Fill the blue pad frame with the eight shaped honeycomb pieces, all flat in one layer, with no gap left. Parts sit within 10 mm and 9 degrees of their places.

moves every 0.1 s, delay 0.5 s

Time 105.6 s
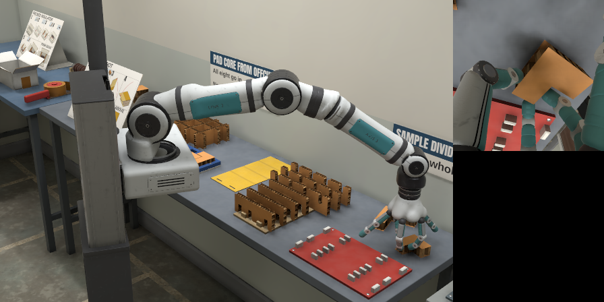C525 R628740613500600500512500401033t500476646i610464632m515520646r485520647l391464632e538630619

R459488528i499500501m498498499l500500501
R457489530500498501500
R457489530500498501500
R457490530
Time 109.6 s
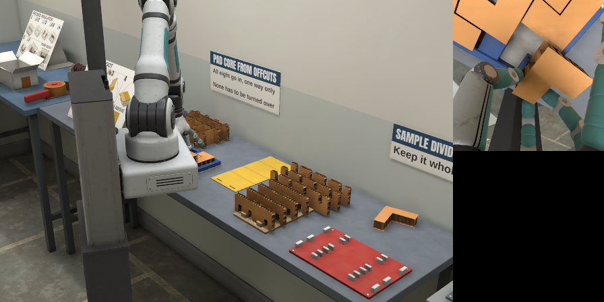C525 R454728736501600499536499407033t500476647i607465634m515521646r485520647l394465634e454579678

hold
hold
hold
R501499499
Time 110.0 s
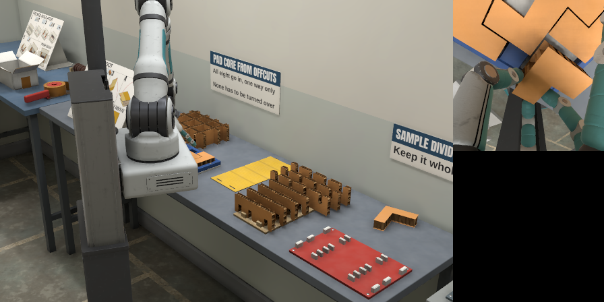C525 R449730739500600500537500407033t500476647i607465634m515521646r485520647l394465634e450582682

R502500498
hold
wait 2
R501503500
R503507500500501500500
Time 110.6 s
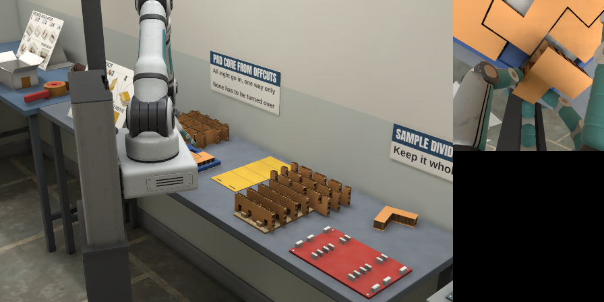C525 R449730739500600500537500407033t500476647i607465634m515521646r485520647l394465634e450582682

R502508499
R501507499
R500506500
R501506500
R501507500500499500500
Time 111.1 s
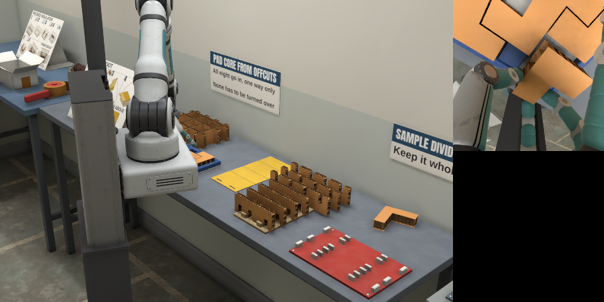C525 R450731739500600500537500407033t500476647i607465634m515521646r485520647l394465634e451583683

R500507499m499498500r501500500
R499507499t500501500m500499500
R500507499t500499500m500501500r499500500
R500505499r499500500
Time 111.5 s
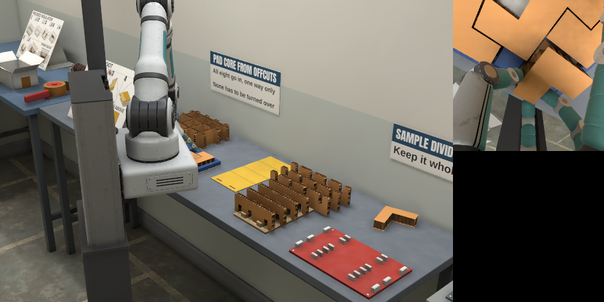C525 R450734740500600500536500407033t500476647i607465634m515521646r485520647l394465634e451585685

R500502499t500499500m500501500r499501500
Rt500498500m501501500r499502500
Rt500497500m502503500r498503500
Rt500494500i502499498m503504500r497504500l498499499
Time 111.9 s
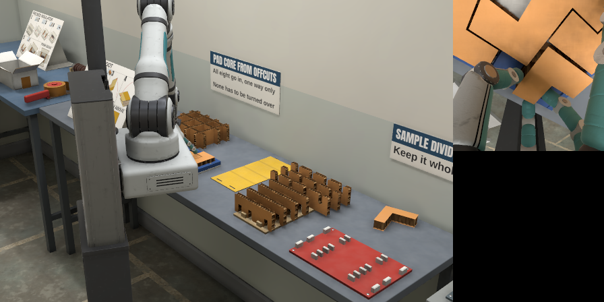C525 R450738740500600500537500407033t500476647i607465634m515521647r486520647l394465634e451587687

Ri504499497m502502500l496499497
Rt500497500i505499496l496499496
Rl497499497
Ri502499498l497499498
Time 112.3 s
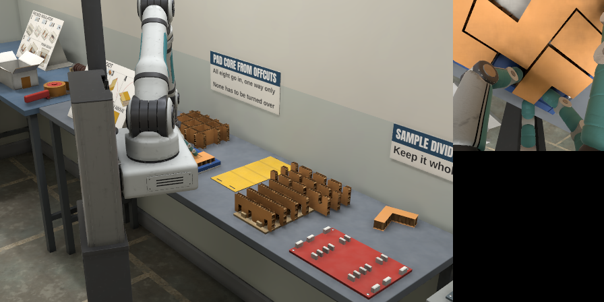C525 R450739740500600500537500407036t500475647i607465634m515522647r485521647l394465634e451588688

R501493499
R502487498l499500499
R510482493
R520481488500499500500
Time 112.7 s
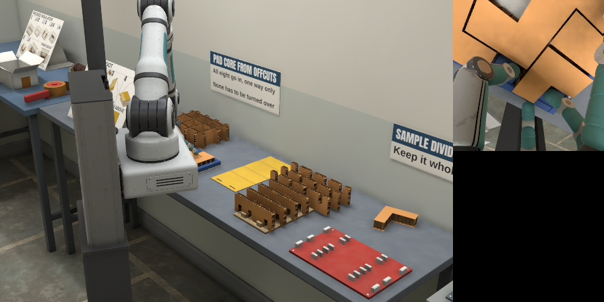C525 R450739740500600500537500407045t500469647i611464631m518525647r482524647l391464632e451588688

R532485482500498500500
R541490476500498500500
R545492474500498500500
R546492474500498499500
